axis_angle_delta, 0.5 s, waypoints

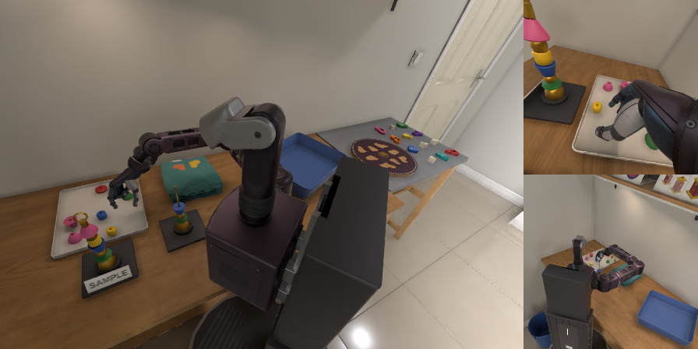R 484 -6 90, -30 35 -89, 77 64 -1, 27, tips 13 12 105, 12 66 105, 5 37 62, -9 34 56, -18 33 50. Base. Camera -62 280 656, 28 -72 -63, -90 -43 10

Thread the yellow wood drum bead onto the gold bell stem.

position: 3.5 3.1 -2.3; rotation: 0.06 -0.08 -0.99 6.0; gripper: 2.6; thumb: 0.0 0.0 0.0; index: 0.0 0.1 0.0; middle: 0.0 0.0 0.0; ring: 0.0 0.0 0.0; little: 0.0 0.0 0.0
base: 0.0 0.0 0.0
